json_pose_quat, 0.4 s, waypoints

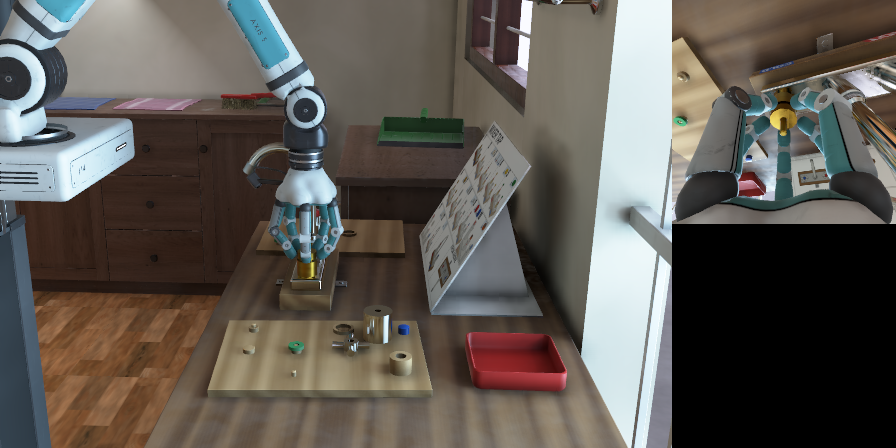R 518 53 897, 0 0 -100, 93 38 0, 37, tips 0 -27 146, 25 -8 147, 15 21 146, -15 21 147, -25 -8 147. Base. Camera 678 -1242 1352, -8 95 -30, 100 8 0
{"arm": {"position": [0.518, 0.053, 0.897], "rotation": [0.001, 0.558, 0.830, -0.002], "gripper": 0.037, "thumb": [0.000, -0.027, 0.146], "index": [0.025, -0.008, 0.147], "middle": [0.015, 0.021, 0.146], "ring": [-0.015, 0.021, 0.147], "little": [-0.025, -0.008, 0.147]}, "base": [0.000, 0.000, 0.000]}

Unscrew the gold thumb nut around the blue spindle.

{"arm": {"position": [0.518, 0.053, 0.898], "rotation": [0.001, 0.645, 0.764, -0.003], "gripper": 0.036, "thumb": [0.000, -0.026, 0.146], "index": [0.024, -0.007, 0.147], "ring": [-0.014, 0.020, 0.147], "little": [-0.023, -0.007, 0.146]}}
